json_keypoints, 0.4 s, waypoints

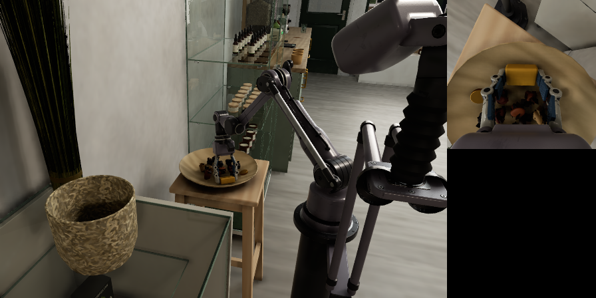R 353 -330 775, -18 28 -94, 85 53 -1, 59. Camera 102 781 1464, 21 -87 -44, -97 -24 3
{"arm": {"points": [375.3, -363.1, 887.7, 319.7, -350.3, 775.0, 386.7, -308.9, 774.2]}}

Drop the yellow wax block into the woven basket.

{"arm": {"points": [383.0, -366.9, 951.4, 331.4, -351.6, 838.6, 390.5, -315.1, 837.9]}}
